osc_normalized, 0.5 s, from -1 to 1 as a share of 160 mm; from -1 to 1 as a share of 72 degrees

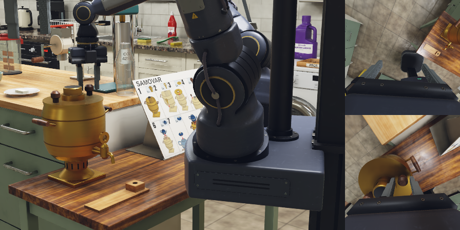R 576 -269 1006, 0 0 -100, -77 -64 0, 40. L 461 243 1214, 0 0 -100, 0 -100 0, 110. Base. Camera -104 1183 1289, 26 -94 -23, -96 -27 0

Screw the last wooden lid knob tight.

[0.000, 0.000, -0.001, -0.005, -0.004, 0.827, 0.28, 0.000, 0.000, 0.000, 0.000, 0.000, 0.000, -1.00, 0.000, 0.000, 0.000]
